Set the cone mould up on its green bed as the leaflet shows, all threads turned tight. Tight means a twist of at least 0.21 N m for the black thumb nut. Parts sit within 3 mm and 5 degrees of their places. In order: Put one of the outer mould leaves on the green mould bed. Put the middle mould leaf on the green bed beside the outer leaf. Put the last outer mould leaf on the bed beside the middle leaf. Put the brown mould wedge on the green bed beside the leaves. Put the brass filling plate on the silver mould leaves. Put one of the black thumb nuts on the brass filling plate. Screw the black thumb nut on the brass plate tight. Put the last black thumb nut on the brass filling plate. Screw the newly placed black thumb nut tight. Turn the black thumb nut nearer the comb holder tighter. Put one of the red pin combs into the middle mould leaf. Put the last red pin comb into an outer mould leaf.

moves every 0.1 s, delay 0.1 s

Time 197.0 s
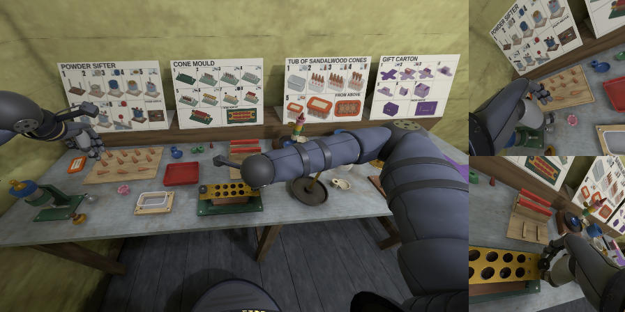C545 R519615328500600500543500590022t513528624i524564626m506565625r490541561l478540555e587556314 L395585337500600501541501409022t515471624i524435626m506434625r490460566l479461559e363548246

R500502500500519499500t508511498e480485506
R500502499500508499500t505513497m500493498
Ri499494498m500492497r500500499l500501499
Rt503514496m500491497
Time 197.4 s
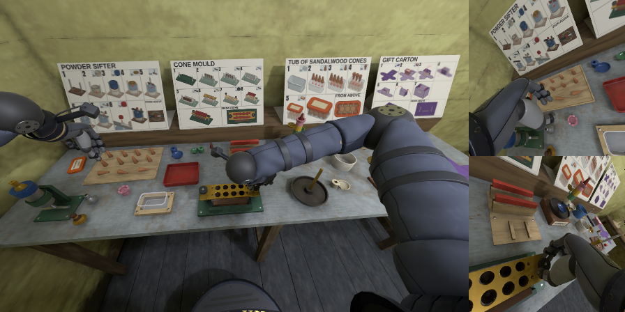C545 R519616328501600500566499575020t517528624i523563625m506565625r490541562l479539556e579550317 L395585337500600500541500409022t515471624i524435626m506434625r490460566l479461559e363548245

R501501498499503500500t502515496i499493498
R501501498499513500500t502516495r500500499e490489502
R501502498500524500500t502517495i498493498m499490496l500500499e478477503
R501501498500530500500e473472502
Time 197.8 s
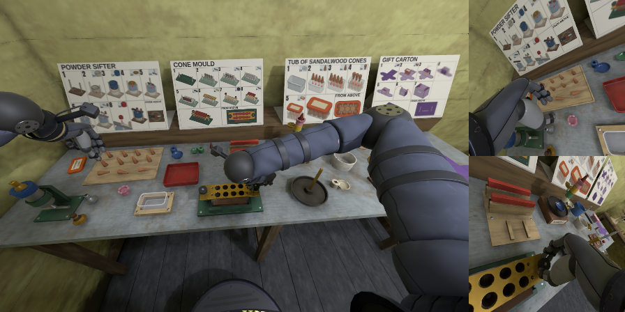C545 R519616328501600500571499570020t516528624i524562625m506565625r490541561l478540555e577548317 L395585337500600500541500409022t515471624i524435626m506434625r490460566l479461559e363548245

R501501498500529500500t506519494i498493498m499487495r500501499e478476501
R502501497499519500500e486485500
R502501497499508500500t509521493i498492497m499485494r500501499l501500499
Rt509522493m499484494r500500499
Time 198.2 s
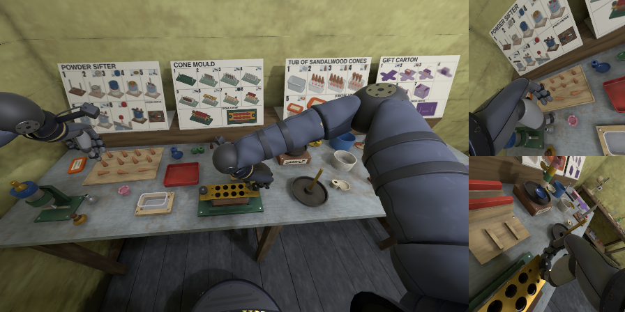C545 R519616328501600501591499541020t512529624i524561625m506566626r490542559l478540554e568539318 L395586337500600500541500409022t515471624i524435626m506434625r490460566l479461559e363548245

Rt510524492i498491497
R502501496499502500500
R502501496499508500500t510526491i498490497m499483493r500500499l500501499e496494499
R502501497500513500500t510527490e491490499
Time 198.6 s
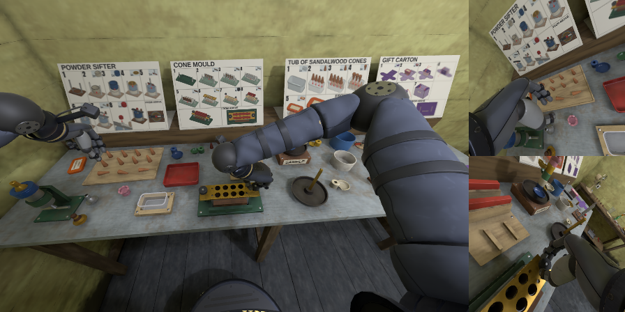C545 R519616328501600500592499540020t513529624i524561625m506566625r490542559l479540553e568538318 L395586337500600500541500409022t515471624i524435626m506434625r490460566l479461559e363548245

R501501496500515500500e487485498
R500502496499516500500t511529489i497488496m500482493r500501499l500500499e466454488
R501502496499522500500e444431474
R502501496500528500500t513530488i496486495m500481492r500501499e441443470
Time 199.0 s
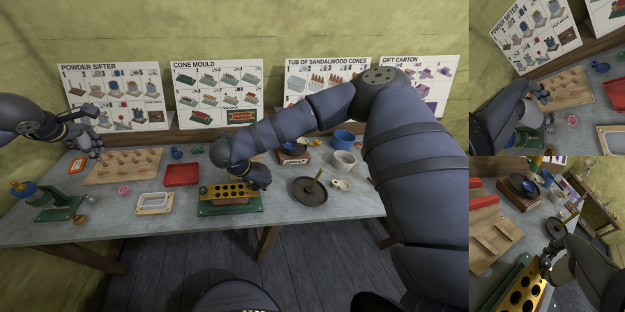C545 R518616328501600500598499522019t512530624i525561625m505566625r490542558l478541552e560527315 L395586337500600500541500409022t515471624i524435626m506434625r490460566l479461559e362548245

R502501496500521500500e464472481
R502501496499510501500t518531487m500480491r500500499l500501499e487492493
hold
Rt522531487i496489495
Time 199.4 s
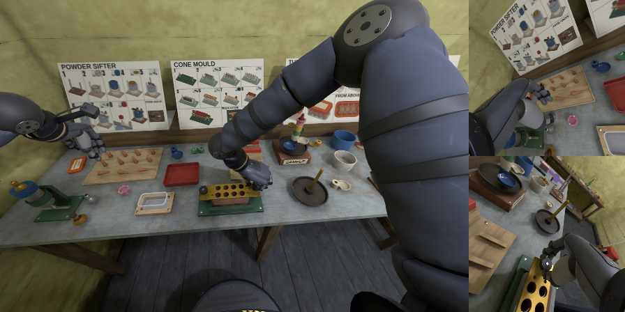C545 R519616328501600501600499497017t506530623i525558624m506566626r490543557l478541551e544512307 L395586337500600500541500409022t515471624i524435626m506434625r490460566l479461559e363548245

R500499499500500500500
hold
Rt523531487
hold
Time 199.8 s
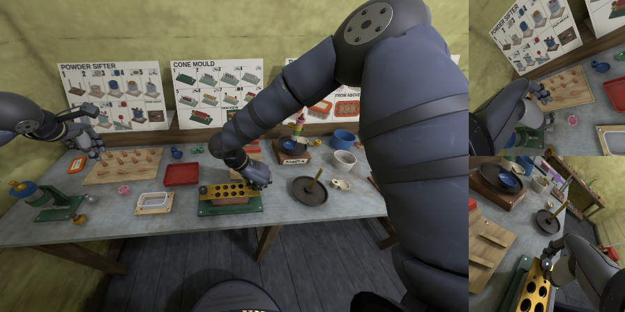C545 R519616329501600501600499498018t506530623i524559624m507567626r490543556l478542551e544512307 L395585337500600501541500409022t515471624i524435626m506434625r490460566l479461559e363548245

R500500500500500500500
hold
Rm498479490
hold
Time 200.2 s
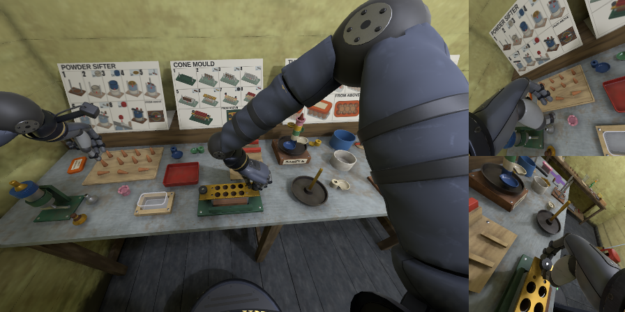C545 R519616329501600501600499500018t508529623i524559624m507567626r490543556l478542551e543512308 L395585337500600501541501409022t515471624i524435626m506434625r490460566l479461559e363548245

Rt514528487
Rt491512495i499491497m501483494
Rt490507498
hold
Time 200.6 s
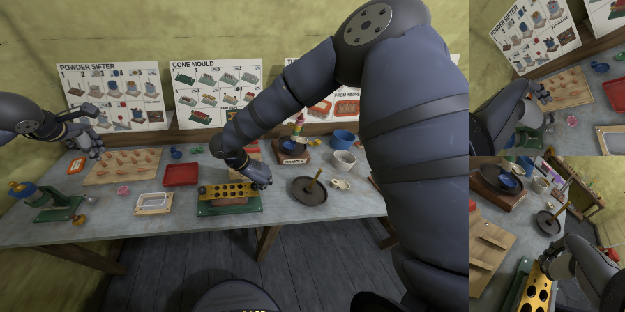C545 R519616329501600501600499499000t529550616i522555623m504561624r490543556l478542551e543512307 L395585337500600500541500409022t515471624i524435626m506434625r490460566l479461559e362548245

Rt493507496i498489496m501484493
Rt492500500i499495498m501489495r500500501l500499501
Rt492483504i500507501m501501498r500499504l501499502
Rt490471506i501515502m500510500r500499506l501498507
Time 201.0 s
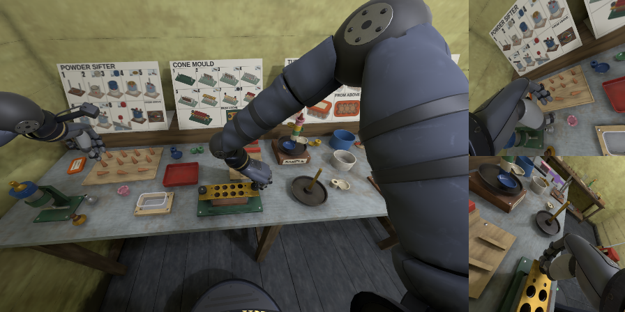C545 R520616329501600501600499498000t527550617i522556624m506561625r490543556l478542551e543512307 L395585337500600500541501409022t515471624i524435626m506434625r490460566l479461559e362548245

Rt489468507i501515502m500511500r500499505l501498505
Rt488466507i501511501m501510501l500499503
Rt488477502m500504500r500500502l500500502
Rt496496501i500501500l500500502
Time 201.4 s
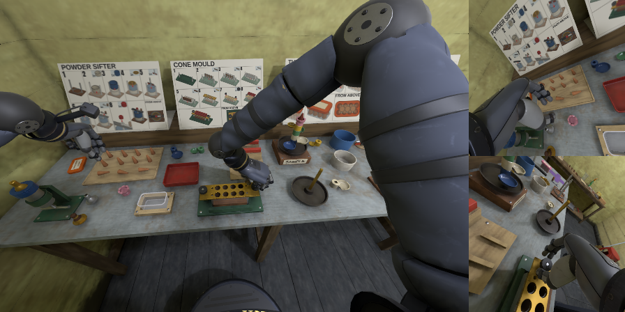C545 R519616329501600501600499498036t517521623i523572626m506572625r490541562l479539557e544512308 L395585337500600501541500409022t515471624i524435626m506434625r490460566l479461559e363548245

Rt500505500m500499500r500500502
R501500500t503508500l500500501
Rt502506500i501499499r500499501l500500501 L500500500
Rr500499501
